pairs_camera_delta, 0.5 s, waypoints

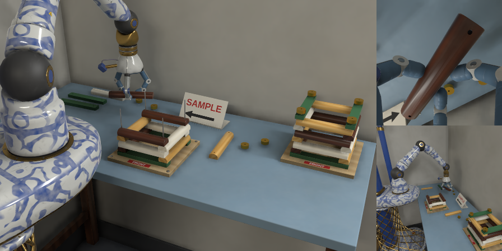R -192 -99 1474, 0 89 46, 7 -46 88, 32, tips 0 -27 133, 19 13 132, -19 13 132. Base. Camera 1463, 0 -89 -46

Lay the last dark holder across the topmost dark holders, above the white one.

position x=+35 y=-44 z=-124 rotation rx=-0.4 ry=-19.6 rz=-10.1 grip=-16 thumb thumb_x=+0 thumb_y=+5 thumb_z=-3 index index_x=-3 index_y=-4 index_z=-2 middle middle_x=+3 middle_y=-4 middle_z=-2 | base forward=+0 left=+0 turn_left=+0.0
